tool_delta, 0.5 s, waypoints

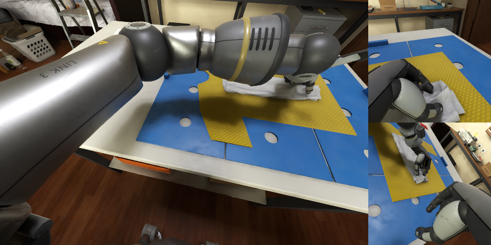R 509 139 107, 0 100 0, -40 0 92, 17, tips 12 18 105, 13 60 105, 5 37 62, -8 34 55, -18 33 50. L 375 255 298, 62 77 -14, -21 0 -98, 15, tips 13 -21 104, 13 -59 105, 5 -37 62, -8 -34 54, -18 -33 49. Head 12 57. Camera 1082, 0 84 54, 100 0 0

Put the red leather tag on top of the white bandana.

R500500500t500499500i500500500m500500500r500500500l500500500 L509500488500500500499t500500500i500501500m500500500r500500502l500500500
